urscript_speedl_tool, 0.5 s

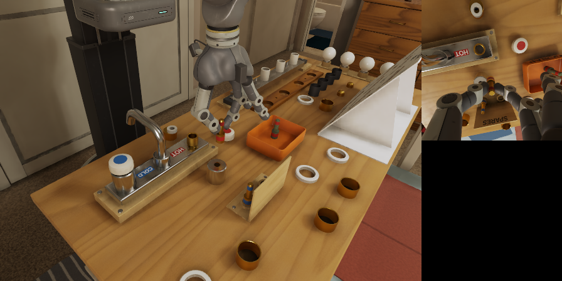R 38 337 521, 6 100 2, 82 -6 57, 7, tips 0 -17 175, 30 103 173, 0 13 178, -30 103 173. Base. Camera 468, 3 60 80, 100 -4 0

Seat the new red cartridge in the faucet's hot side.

speedl(in_tool([0.126, -0.056, 0.006, 0.00, 0.00, 0.00]), a=5)
rq_move(255)
set_thumb([0.000, 0.000, 0.000])
set_index([0.000, -0.007, 0.002])
set_middle([0.000, 0.000, 0.000])
set_ring([0.000, 0.000, 0.000])
set_base([0.000, 0.000, 0.000])
